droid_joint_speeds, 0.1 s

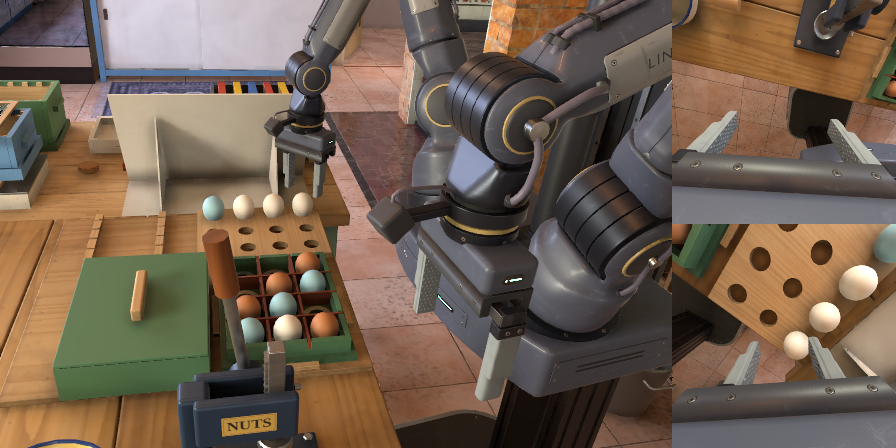R joints 37 13 5 133 -39 29 -35, 271 -350 103, 0 1 -100, 60 -80 -1, 58. L joints 4 -3 -2 117 -22 65 3, 327 302 269, 0 0 -100, 0 -100 0, 110. Torso joints 526. Base. Camera 593 659 631, -32 -81 -50, -94 33 6

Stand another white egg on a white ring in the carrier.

[0.18, 0.13, -0.11, -0.08, -0.02, -0.15, -0.22, 0.47, 0.00, 0.00, 0.00, 0.00, 0.00, 0.00, 0.00, 0.00, 0.000, 0.000, 0.000, 0.00]
